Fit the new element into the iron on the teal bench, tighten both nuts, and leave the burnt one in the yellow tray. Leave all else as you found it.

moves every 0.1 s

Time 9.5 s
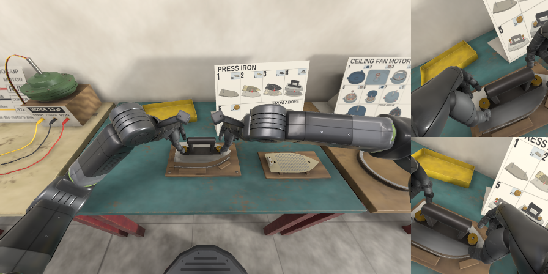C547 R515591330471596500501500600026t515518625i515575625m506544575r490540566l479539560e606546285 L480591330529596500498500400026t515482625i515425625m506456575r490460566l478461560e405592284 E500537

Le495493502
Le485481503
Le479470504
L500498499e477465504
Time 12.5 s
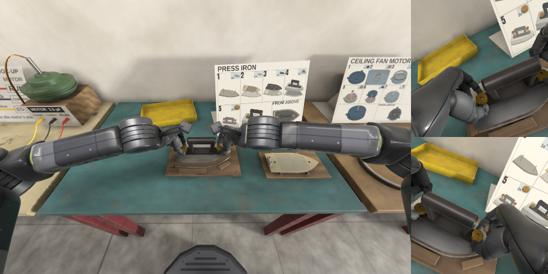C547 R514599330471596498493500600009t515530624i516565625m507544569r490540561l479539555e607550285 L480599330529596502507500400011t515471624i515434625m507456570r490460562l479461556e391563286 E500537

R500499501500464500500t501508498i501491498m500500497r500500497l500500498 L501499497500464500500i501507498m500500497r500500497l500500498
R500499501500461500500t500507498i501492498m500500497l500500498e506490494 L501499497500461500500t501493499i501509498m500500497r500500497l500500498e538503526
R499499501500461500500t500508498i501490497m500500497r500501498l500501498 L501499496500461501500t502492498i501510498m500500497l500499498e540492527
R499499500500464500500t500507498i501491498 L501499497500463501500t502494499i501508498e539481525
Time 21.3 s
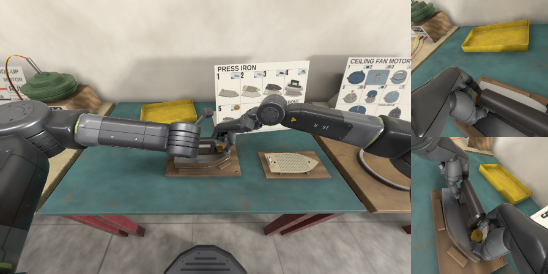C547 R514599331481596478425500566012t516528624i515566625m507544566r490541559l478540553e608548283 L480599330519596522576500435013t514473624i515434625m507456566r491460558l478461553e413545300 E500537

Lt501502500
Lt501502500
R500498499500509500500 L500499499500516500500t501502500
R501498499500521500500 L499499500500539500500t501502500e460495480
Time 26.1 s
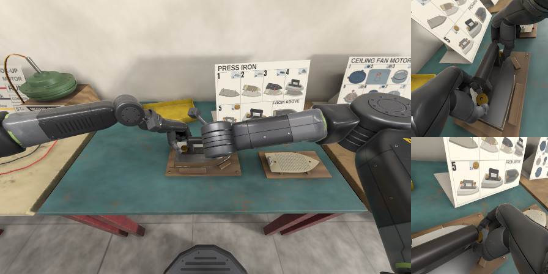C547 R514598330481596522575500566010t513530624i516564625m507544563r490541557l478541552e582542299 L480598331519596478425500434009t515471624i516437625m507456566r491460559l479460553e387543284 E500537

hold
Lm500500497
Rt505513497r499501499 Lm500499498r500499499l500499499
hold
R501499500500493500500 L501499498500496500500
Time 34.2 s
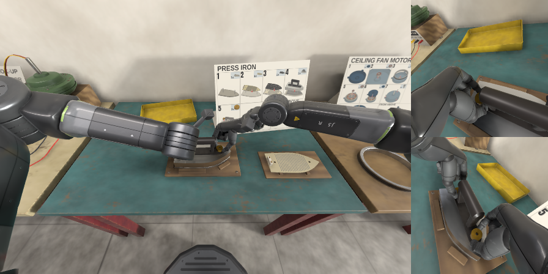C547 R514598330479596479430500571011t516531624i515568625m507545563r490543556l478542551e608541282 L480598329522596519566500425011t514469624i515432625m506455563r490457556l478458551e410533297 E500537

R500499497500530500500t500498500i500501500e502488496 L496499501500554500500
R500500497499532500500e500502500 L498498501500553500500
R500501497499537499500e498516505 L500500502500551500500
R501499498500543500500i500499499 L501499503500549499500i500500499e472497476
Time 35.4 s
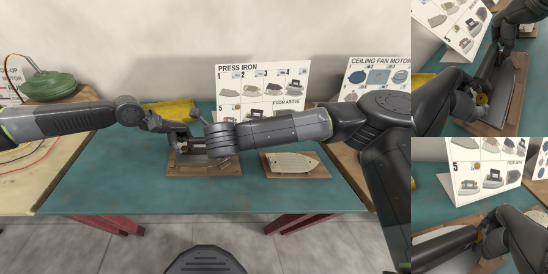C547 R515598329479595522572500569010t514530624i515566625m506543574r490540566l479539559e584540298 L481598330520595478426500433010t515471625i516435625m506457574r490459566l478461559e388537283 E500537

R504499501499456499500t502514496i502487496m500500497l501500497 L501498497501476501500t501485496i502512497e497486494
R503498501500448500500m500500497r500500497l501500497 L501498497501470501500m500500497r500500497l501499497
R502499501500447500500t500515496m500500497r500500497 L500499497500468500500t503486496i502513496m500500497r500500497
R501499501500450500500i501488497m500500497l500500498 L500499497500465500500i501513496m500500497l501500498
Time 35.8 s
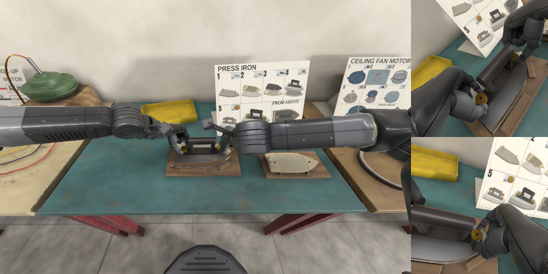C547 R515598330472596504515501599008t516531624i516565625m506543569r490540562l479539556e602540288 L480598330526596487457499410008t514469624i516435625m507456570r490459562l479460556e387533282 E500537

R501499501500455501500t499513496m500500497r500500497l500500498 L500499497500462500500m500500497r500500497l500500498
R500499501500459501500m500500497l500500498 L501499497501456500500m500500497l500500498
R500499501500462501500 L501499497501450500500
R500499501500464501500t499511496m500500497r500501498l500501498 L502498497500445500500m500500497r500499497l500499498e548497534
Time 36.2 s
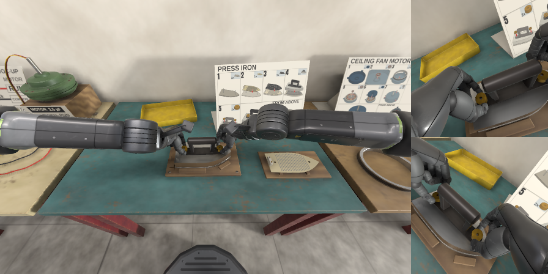C547 R515598330475596487457501590007t515532624i515566625m506544566r490540559l479539553e609540282 L480598330529595504516500401008t515469624i515435625m507456566r490460559l479460553e394534288 E500537

R500498501500466502500 L502498496500442501500
R499498500500471502500t500506498i502492498m500500499r500500499 L502498496500448502500t502492498i501508498m500500499r500500499e556497530
R499499500500481501500t500501500i500499500m500500501r500499501l500499501 L502498497500468502500t500498500i500501500m500500501r500501502l500501501
R500498499500495500500t500499500i500501500m500500502 L500498498500495501500t500501500i500499500m500500502
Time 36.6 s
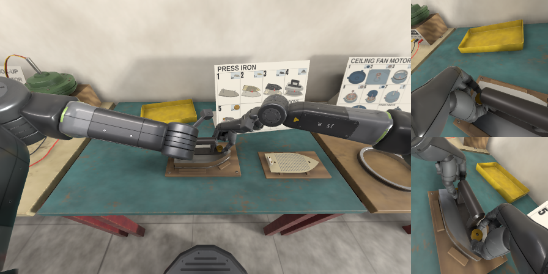C547 R514598330480596478426500568009t516532624i515566625m506544564r490540558l479540552e608544283 L480598329520596522574500432009t514469624i515434625m507456565r490459558l478460552e414533299 E500537

R500498498500513500500t500499500i500501500 L498499499500526500500t500502500i500499500
R500499497500526500500t500498500i500501500 L497499501499548500500t501503500i500499500e450500474
R500500497500532500500t500497500i500502500e504493496 L497499501500555500500i500499500
R500500497500534499500e499502501 L498499501500555500500
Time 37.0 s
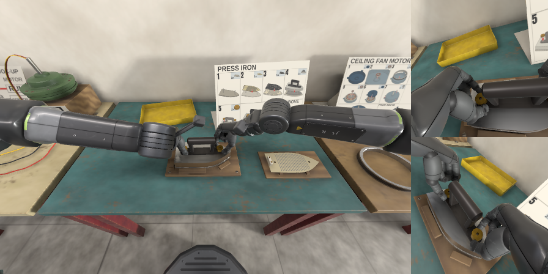C547 R515598330475596485448500586012t516529624i515570626m506544566r490540559l478539553e610540281 L480598330528596508530499404013t514472624i515432626m507456566r490460559l478461553e398533291 E500537

R501500497500539499500e495512506 L499500501500552500500t500501500
R500498498500544500500i500500499 L500499502500548500500e478493479
R500498498501548501500t500498500i500499499m500500503r500500502l501500502 L500499502500541499500t500503500m500500502r500500502l500500503
R499498498501550500500t500499500i500499500m500500508r500500506l500500505 L500497502501535499500t501500500i500501500m500500505r500500504l501500504
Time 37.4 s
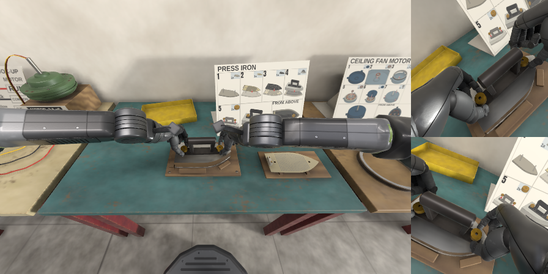C547 R515598330471596501506501600014t515528624i515570625m506543566r490540559l479539553e605543286 L480599330526596488464499407014t514473624i515431625m507456567r490460559l478461554e388532283 E500537

R498499497500551499500t500503500i500497500m500500508r500500507l500500506 L500498502501531499500i500503500m499500508r500500507l501500506
R497499497500554499500 L501498502500530499500t501494499i501505499m499500505r500500504l501500504e499518504
R498499497500545499500t500498500i500496500e449494523 L501498501500525499500t500497500i500504500m500500503r500500503
R499499498500526499500i500496500e468489512 L501499500500516499500t500496499i500504499r500500501
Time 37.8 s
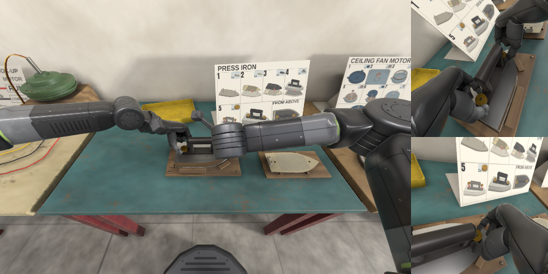C547 R515598330478595520569500573012t515528624i515567625m506543574r490540566l478539559e586543297 L480598330520596479429499429011t516472624i516435625m506457574r490460566l479461559e388537283 E500537

R501498498500511499500t500498500i500496500 L501498499501508500500t500491498i501508498m500500498r500499498l500500498
Rt500504500i500498500 Lt501486496i502513496m500500497r500500497
Rt501510498i501494498m500500497r500501498l501500498 Lm500500497r500500497l501500497
Rt501514497i502489497r500500497 Lt501487496i502513496m500500497r500500497
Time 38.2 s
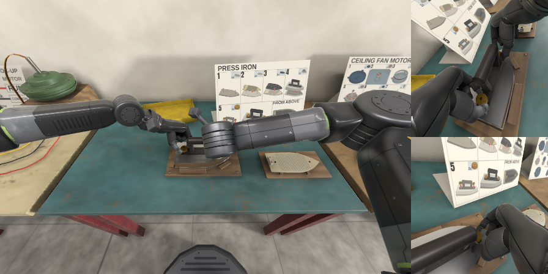C547 R515598329481596523575500566010t515529624i515564625m506543574r490540565l479539559e582541298 L480598330519596478425500434009t515470624i516436625m506457571r490460563l479461557e388538283 E500537

Rt501513496i502489496m500500497l501500497 Lm500500497r500500497l501499498
R501499499499496500500t501513496i501488496m500500497r500500497 L501499499500498500500m500500497r500500497l500500498
R501500500499478501500m500500497r500500497l501500497 L501499498500488500500m500500497r500500497l500500498
R501500500500457501500m500500497r500500497 L500499497500477500500
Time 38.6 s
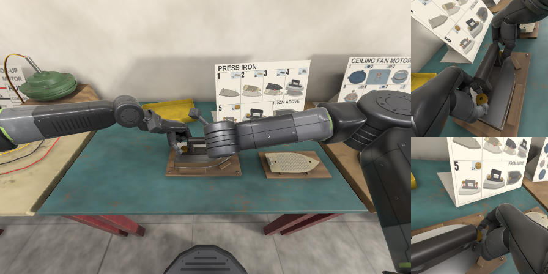C547 R515598329478596519567501574008t515530623i515564625m507544569r491540562l479539556e586541297 L481598330521596479429500430009t515470624i516436625m507457567r490460560l479460554e388537283 E500537

R502499500500447501500t501512497m500500497r499500497l500500498e554497472 L500499496500470500500m500500497r500499497l500499498e498488495
R501499500500447500500m500500497r499500497l500500498 L500499496500468500500e500494498
R500500500500451500500 L500499496500465500500e503499503
R499500500500455501500m500500497r500501498l500501498 L500499496500462500500t504488497m500499498r499499499l500499499
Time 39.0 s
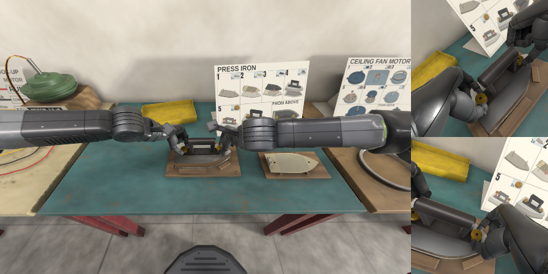C546 R515598330472596500501501600008t516531624i515565625m507544566r490540558l479539553e604540286 L480599330527596490466500406008t514469623i516436625m507457565r490459557l479459552e387534282 E500537

R499500500500458501500e517495486 L500499497500458500500
R499500500500462501500 L500499496500453500500
R499500499500465501500t500510497m500501499r500502499l500501499 L501499496500448501500m500499499r500498499e545496533
R498500499499467501500 L502499496500444501500e557494536
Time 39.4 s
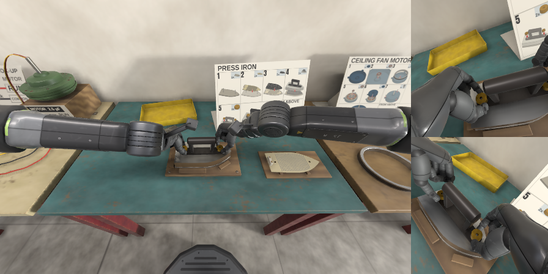C547 R515598330476596485449500586008t515532623i515565625m507544563r490541557l479540551e609538281 L480598329529595508530499405009t515469624i516435625m507455563r490458556l478459552e398534290 E500537

R498500499499469501500t500507498i502490497r500501500 L502499496500445501500t502491498i501510497r500499499e561499533
R498499498499478501500t500502499i500496499r500499500 L502499496500461501500t500497499i500503499r500501500e543503522
Rt501500500i500501500m500499501l500499501 L501499497499485501500t500501500i500499500m500501501e517500508
R499500497500508500500t500499500i500501500r500499500 L499499499499517501500i500499500
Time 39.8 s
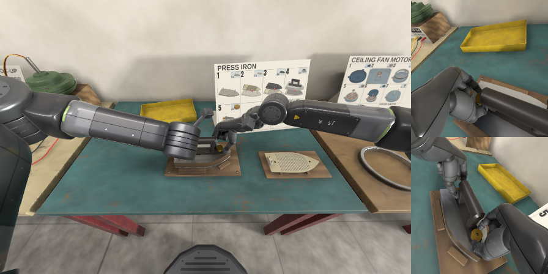C547 R514598330480595478426500567010t515531623i515567625m507544563r490541557l478541551e607541282 L480598329520595522574500433010t514469624i516433625m507455563r490458556l478459551e413533298 E500537

R499500496500523499500t500498500i500501500 L497499500500543500500t501502500
R500500496499530499500e503489496 L497499500500554500500t500503500i500499500e445503469
R500499497499532500500e501502499 L497499501500554500500
R501500498500536500500e499515503 L500499502500551500500t500501500i501501500
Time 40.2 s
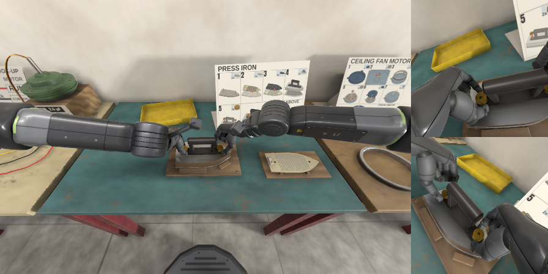C547 R515598330474596486454501589012t515529623i515569625m507544564r490541557l478540552e609538282 L481598329528596505518499402014t515472624i515431626m507456563r490458556l478459551e395534289 E500537

R502500498500543499500 L500499502500549500500e473498476
R501499497500547500500 L500498502500544499500e485493484
R499498497501549500500 L500498502500537499500
R499497497501550499500t500501501i500501500m499500510r500500509l501499508 L500498502501532499500t500498501i499500500m500501511r500502510l501502508
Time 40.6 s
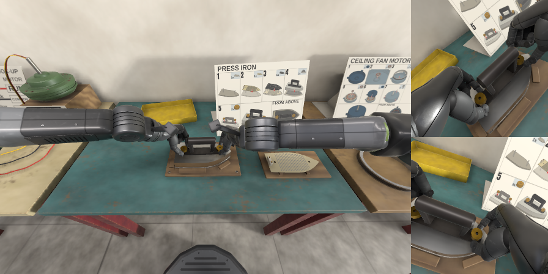C547 R515598329470595504516501599012t515529623i515569625m507544564r490541557l478540552e602541288 L480598329525596486457499410014t515472624i516432626m507456563r490458556l478459551e387532282 E500537

R498498497500553499500t500500501i501497500 L500498502501530499500t500499500i499503499
R498499497500550499500t500505499i501492499m500500506r500500505l501500504e444498527 L501498501500528499500i499502500
R498500498500534499500t502511497i502487497m500501498r500501498l500501498e459492516 L501498500500520499500t500498500i500502500
R500499499500511499500t501513496i501487496m500500497r500500497l501500497 L501499499500508499500t501492499i501506499m500499499r500500499l500500499
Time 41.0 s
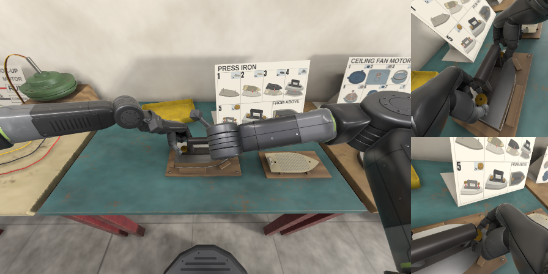C547 R515598329479595521572500569009t514531624i516565625m506543572r490541564l479539558e584540298 L481598330520595478427499432011t515472624i515434625m507457574r490460566l479461559e388536283 E500537

R502499500499481499500t502512497m500500497r500500497l501500498 L501498499501491500500t501487497i501511497m500500497r500500497l500500497
R503499500499458500500t503512497m500500497r499500497l501501498 L501499498500477500500t501487496i501512496m500500497
R503499501500450500500i502489497m500500497l500500498 L500499497500471501500t501486496i501513496m500500497r500500497l501500497e499489496
R501499501500450501500m500500497r500500497l500500498 L500499497500470500500m500500497r500500497e499502499
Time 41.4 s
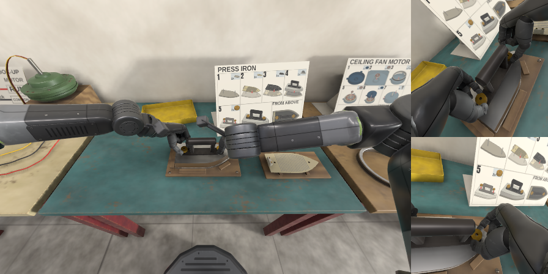C546 R515599330473596510535501594008t516531624i515565624m506544567r490541560l479540555e596539291 L480598330524596484446499416008t514469624i515435625m507456571r490460563l479461556e387532282 E500537

R500499501500453501500t500512496m500500497r500501497l500500498 L500499497500468500500m500500497l501499498
R499499501500456501500 L500499497500464500500t503487496m500500497r500500497l500500498
R499499500500458500500i502488497m500501498r500501498l500501498 L500499497500459500500
R499499500500461501500 L500499496500452500500m500500497r500499497l500500498
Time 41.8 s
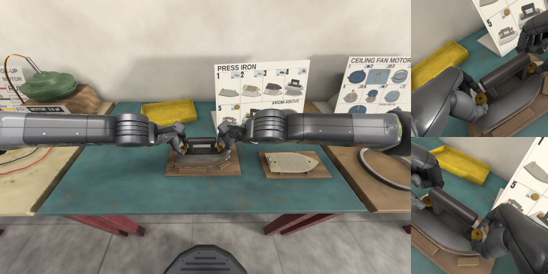C547 R515598330473596491473501596007t515533623i515566625m506544564r490541557l479540552e608540282 L480598329529596497492499400008t514469624i515435625m507456567r490460559l479460554e389534284 E500537

R499499500500464501500t500510497i502486496m500501498r500501499l500501499 L501499496500446500500e545497533
R498499500500466501500 L501499496500443501500m500500497l500499498e557495536
R498499500500469501500t501507498i502490497 L502499496500444501500t501490498i501510498l500499499e560497533
R499499499501478501500t501503499i501497499m500500501 L501499496500462501500t500497499i500503499m500500501l500500501
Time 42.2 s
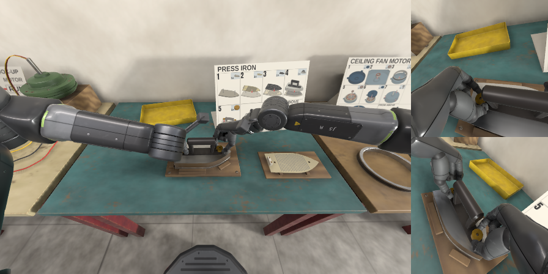C547 R514598330479595479431501573008t514532623i515566625m506545562r490542556l478541551e608541282 L480598329524595519564499423008t515469624i515435625m507456564r490459557l479459552e409533297 E500537

R499499498501488500500t501500500i500501500r500499500 L500499497499481501500t500501500i500499500r500500501
Rt500499500i500501500 L499499497499494501500t501502500
R498499498500499500500t500498500i500501500 Lt501502500i500499500
Rt500499500 Lt501502500i500499500
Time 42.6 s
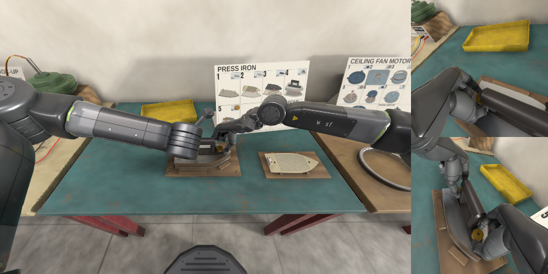C547 R514598330481596478424500565011t515531624i515568625m506545564r490541556l478541551e608543283 L480598329519595523576500435011t515471624i515432625m507456565r490459558l478460553e415534299 E500537

Lt500502500
hold
Li500500499
hold
R499499499 L499500500
hold
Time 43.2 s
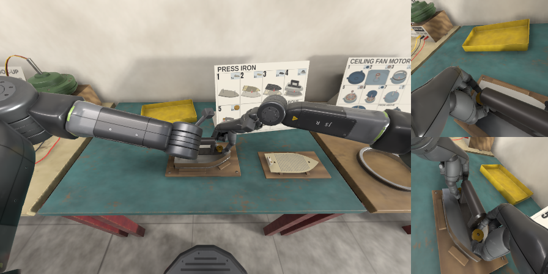C547 R514599330481596478424500565012t515530624i515568625m506545564r490541556l478541551e608544283 L480598329519596522576500435013t515472624i515431624m507456565r490459558l478460553e415534300 E500537

hold
Li500501501
hold
Li500501500
R500498500500506500500 L499499500500512500500
R500498501500518500500 L498499501500533500500
R500498500500527499500 L497498502500549500500e446498472
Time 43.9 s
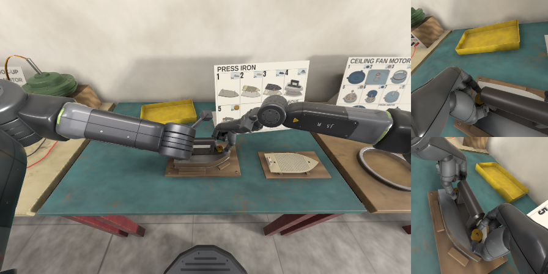C547 R514598330478596480432500573012t515530624i515568625m506545564r490541556l478541551e608542282 L480599330523596517561500421013t515472624i515432625m507456565r490459558l478460553e408534297 E500537

R500498498500531499500i500498500e501495498 L497498501500555499500t500502500m500500502r500501501l500501501
R500499497499534499500e501510501 L498498501500553499500m500500504r500500502l500500502
R500500498499540500500i500499500e495518507 L499499502500550499500m500500502r500500502l500500502
R500499498500544500500 L500498502501545499500m500500502r500500502e480493480
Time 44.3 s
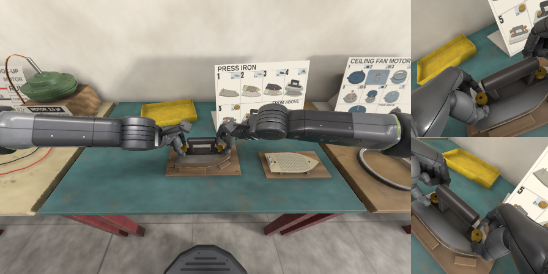C547 R515598330472596491473502596012t514529624i515567625m506545564r490541556l478541551e608542283 L480598330528596496492499400015t514474624i515432625m507456568r490460560l478460555e390534285 E500537

R500499498501548500500t501502499 L500498502501540499500i500499500m499501503r500500502l500500502
R499498498501549499500t502499500i500501500m500499506r500499505l500498504 L500497502501534499500m499500506r500500505l501501505
R499499497500551499500t501499501i500497501m500499511r500499510l501498508 L500498502500531499500t500496500i500503500
R498499497500554499500t501498501 L501498502500530499500
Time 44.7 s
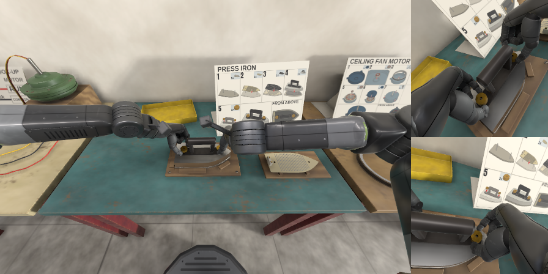C546 R514598331473596511540501591014t514526624i515567625m506543570r490540562l479539555e595544292 L480598330524596483444499417014t515473624i515432625m506457573r490460565l479461559e387532282 E500537

R498500497500544499500i500496500e450496523 L501498501501524499500
R499500498500525499500t501505499i500498499m500500501r500500501l500500501e469490512 L501499499501515499500t500501500
R502499499500496499500t501512498i501492498m500500498r500500498l500500499 L501498498501500500500t501496499i501503499m500500499l500500499
R503499500500469499500t502516496i502487496m500500497r500500497l500500497 L501498498500484500500t501491498i501507498m500500497r500500498l500500498
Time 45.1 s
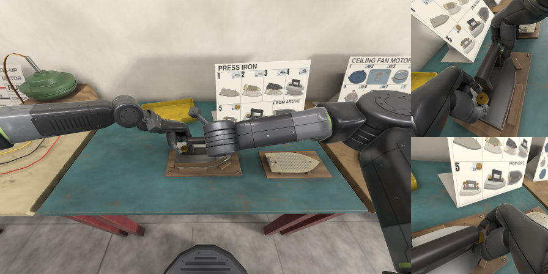C547 R514598330479596520570500572010t514528624i515564625m507544574r490540566l479539559e585541297 L480598330521596479428500430011t515472624i515434625m506457574r490460566l479461560e388535282 E500537

R504499500500454500500t501511497i501490497m500500497r500500497l501500497e551504476 L501499497500474501500t502487497i502512497r500500497l501500497
R503498501500450500500t500513497i501490497m500500497r500500497 L501499497500471500500t502488497m500500497e499494497
R502499501500451500500t499514496i502488496m500500497r500500497l501501498 L501499497500470500500t502488497i501512497m500500497r500500497l501500497e499508501
R501499501500454500500m500500497r500500497l500500498 L500500497500466500500t503487497m500500497r500500497
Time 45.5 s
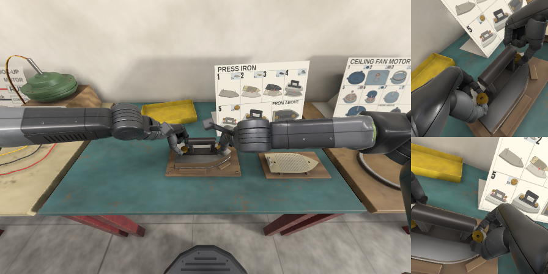C547 R514598331471596503511501599009t516529624i515563625m507544570r491540562l479539556e602542288 L480598330527596488460500408008t514469624i516436625m506457570r491460562l480461556e387533282 E500537

R501499501500457501500i502489496m500500497r500500497l500500498 L500499497500462500500m500500497l500500498
R501499502500459501500t499512497i502489497m500500497r500500497l500500498 L501499497500456500500m500500497r499500497l500500498
R501499502500462501500t499513496i502488496m500500497l500501498 L501499497500450500500e536496528
R501498502500465501500i502487496m500500497r499501498 L502499497500445501500m500500497r500499497l500499498
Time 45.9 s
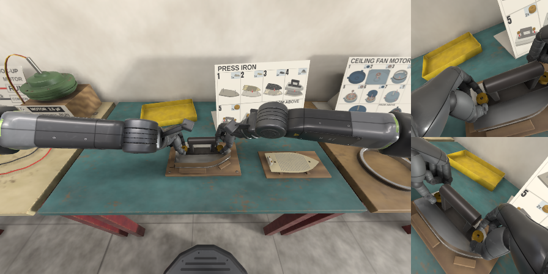C547 R514598331475596486455501589009t516530624i516563625m507544566r491540558l479540553e609542282 L480598330530595505520499402008t514469624i515436625m506456566r490460559l479461554e395534289 E500537

R501498502500466501500m500500497l500501499 L502499497500442501500e561496536
R500498502501472501500t499507498i501493498m500500499 L502499497500450501500t502493498i501506498m500500499r500500499
R501498501501483501500t500501500i500499500m500500502r501499501l500499500 L502499498500471502500t500499500i500501500m500500502r500501501l500501501
R501498500500497501500t500499500i500501500m500500502l500499501 L500499499500498501500t500501500i500499500
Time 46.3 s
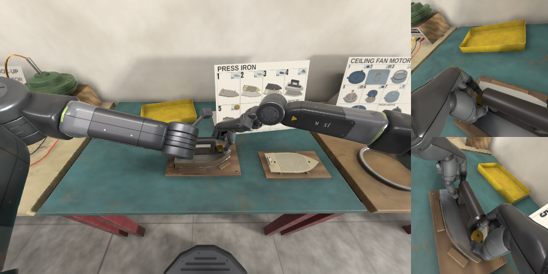C547 R514598331481596478425500566010t517529624i516564625m507544564r490540557l479540552e607545284 L480598329520595522575500433010t513470624i515435625m506457565r490460558l479460553e414534299 E500537

R501498499500514500500t499498500i500501500 L498499501499529500500t501501500i500498500e472499486
R501499498500527499500t499498500i500501500 L497499501499549500500t501502500i500498500
R500499497500532500500t500498500i500502500 L497499501500555500500t501502500i500498500e446502467
R499499497500534500500t500498500e499500500 L498499501501554500500i500499500
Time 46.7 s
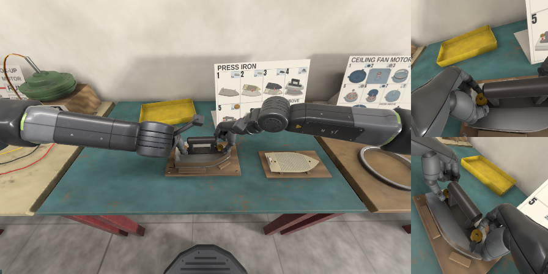C547 R515598330475596484448501586013t516527624i516567625m507544565r491540558l478540553e609540282 L480598329528596507529499404014t514473624i515433625m506456566r490460558l479461553e398533290 E500537

R500500497500538500500e496518505 L499499501501550500500i500501500
R500500497500544500500 L499500501500547500500t500502500i500501500m500500502r500500502l501500502e478495479
R500499498500547500500e476510520 L500499502500540499500i500499500r500500503l500500503
R499498498501549500500t499501500i499500500m500500504r499500502l501500502 L500497502500535499500t501499500m500500508r500500504l500500503
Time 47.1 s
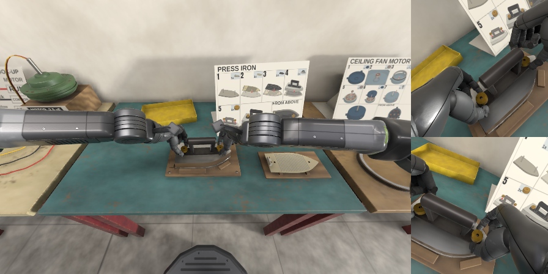C547 R514598331471596500504501600015t516526624i516568625m507544565r491540558l478540553e605546286 L480598330527596489465499406015t514475624i515432625m506457568r491460560l479461555e388532282 E500537

R499499497500551499500t499505500i500496500m499500509r499500508l501499507 L500498502500531499500i500501500r500499506l500500505
R498498497500554499500t499502500i500498500 L501497502501530499500t501494499i501505499m500500504r500499503l500500503
R498499497500545499500t500505499i500496499m500500504r500501504l500500503e449494523 L501499500501525499500t500496500i500504500m500499501r499499503l500500502
R499499497500527499500t501510497i501492497m500500498r500501498l500501499e468489512 L501499499500516499500
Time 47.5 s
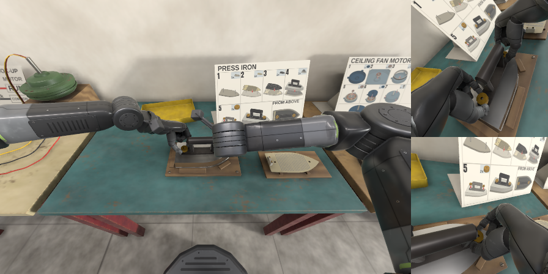C547 R514598330477595520567501574011t515528624i515566625m506544574r490540566l479539559e586546297 L480598330521596479430500428011t515471624i516434625m506457574r490460565l478461559e388535283 E500537

R501499498500500499500t502515496i502486496m500500497r500500497l500500497 L501498499500501500500t500499500i500501500r500500501
R502500500499472499500m500500497r500500497l501500497 L501499498500485500500t500494498i501506498m500500498r500500498l501499499
R503499501499454500500t501512497m500500497r500500497 L501499497500475501500t501488496i502511496m500500497r500500497l501499497
R503499501500450500500m500500497r500500497l501501498e552505473 L500499497500472501500t501488496i501512496m500500497r500500497e499494497
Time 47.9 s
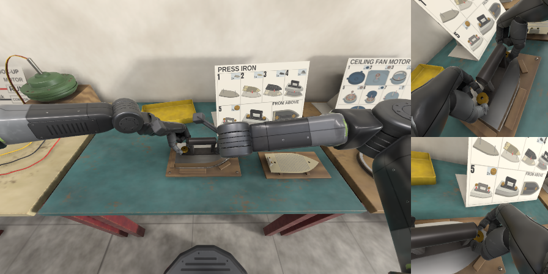C546 R514598331474596513545501589009t516530624i516564625m506544570r490540562l479539556e593543294 L480598330524596482441499419009t514469624i516435625m507456572r490459564l479460558e388532282 E500537

R502499501500451501500t500513496m500500497r500500497l500500498 L500499497500471500500t502488497i501512497m500500497r500500497l501500497e499505500
R501500501500453501500m500500497r500500497l500500498 L500500497500466500500t503489497m500500497r500500497
R501499501500456501500 L500499497500462500500m500500497r500500497l500500498
R501500501500459501500m500500497r500501498l500501498 L501499497500456500500m500500497r500500497l500500498
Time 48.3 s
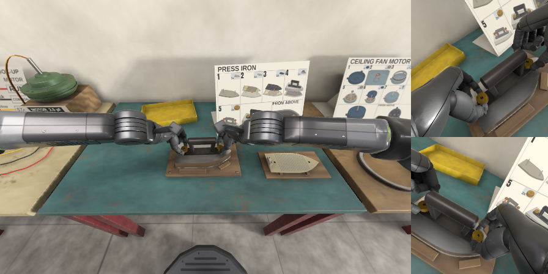C546 R514598331472596494481501598008t516531624i516564625m506544566r490540559l479539553e608545284 L480598330529596494483499401008t514469624i515435625m507456568r490460561l479460555e388534284 E500537

R500499502500462501500 L501499497500450500500e535500528
R500499502500465501500 L502499497500445500500m500500497r500499497l500499498
R500499502500466501500m500501498r499501499l500501499 L502499497500442501500e560496536
R499499501500471501500t500508498i501492498m500501499r500501499 L502499497500448501500t501492498i501507498m500500499r500500499l500500499
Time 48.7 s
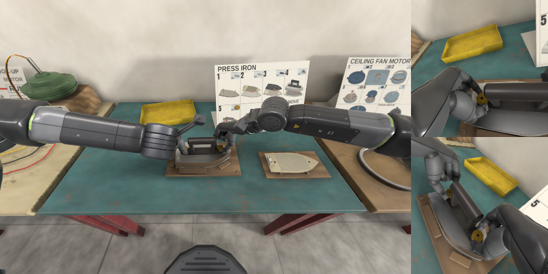C547 R514598331478596481436501576009t516530624i516564625m506544564r490541557l479541552e609545283 L480598330526595516555499416009t514470624i515436625m507456565r490459557l479459552e406533295 E500537

R500499501500482501500t500501500i500499500m500500501r500500501l500499500 L502499498500468501500t500498500i500501500m500500501r500501501l500501501
R499499500500491501500t499499500i500501500r500499501l500499501 L500499499500486501500t501500500i500499500m500500502
Rt499499500i500501500 Lt502501500i500498500r500500501
R499499499500499500500t499498500i500502500 Lt502501500i500498500
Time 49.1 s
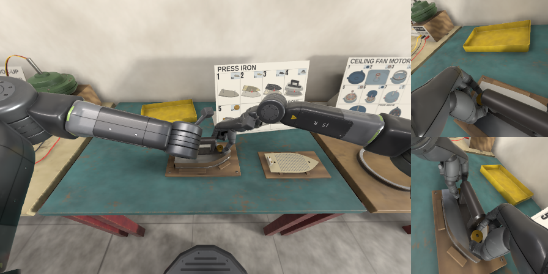C547 R514598331481595477423500564012t517528624i516566625m506544564r490541558l478540552e607548284 L480598330519595523577500436012t513472624i515434625m507456566r490460559l478460553e415534300 E500537

L500500499
Li500501500
R499499499500501500500t499498500m500499503r500500502l501500502 L500499499499501500500i500501500
R500499499500510500500i500501500m500499506r500500504l501499504 L500499500499518500500e482497492
